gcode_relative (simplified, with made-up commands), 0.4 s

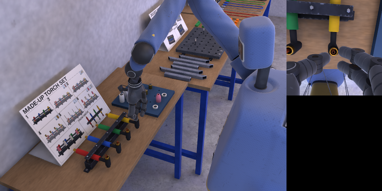R 566 35 85, 5 -7 -100, 8 -99 8, 13, tips 0 -19 177, 15 17 178, -15 17 178. Base. Camera -79 963 998, 45 -68 -58, -86 -52 -5

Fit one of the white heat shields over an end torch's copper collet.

G91 G1 X1.0 Y-38.9 Z23.3 A1.2 B0.1 C-10.3 S13.9
